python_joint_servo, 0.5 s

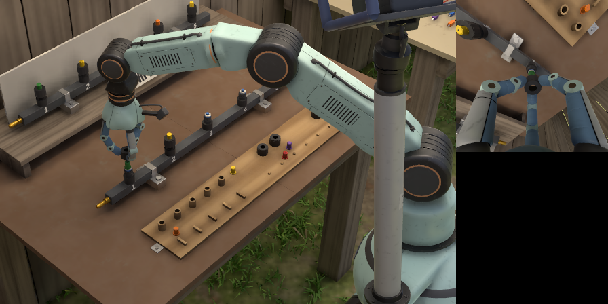R joints -26 45 56 -4 71 -70, 565 281 945, -1 1 -100, -12 99 1, 23, tips 0 -19 146, 18 10 145, -16 10 146. Torso joints 236. Base. Camera -495 1148 2109, 49 -57 -65, -75 -66 2
arm.servo_j([-0.453, 0.780, 0.970, -0.066, 1.243, -1.224])
arm.gripper.move(0.023)
arm.move_thumb(0.000, -0.019, 0.146)
arm.move_index(0.018, 0.010, 0.145)
arm.move_middle(-0.016, 0.010, 0.146)
torso.move(0.236)
base.move(0.000, 0.000, 0.000)

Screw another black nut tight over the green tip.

arm.servo_j([-0.448, 0.798, 0.993, -0.066, 1.201, -1.226])
arm.gripper.move(0.008)
arm.move_thumb(0.000, 0.000, 0.135)
arm.move_index(-0.005, -0.004, 0.130)
arm.move_middle(0.009, -0.004, 0.130)
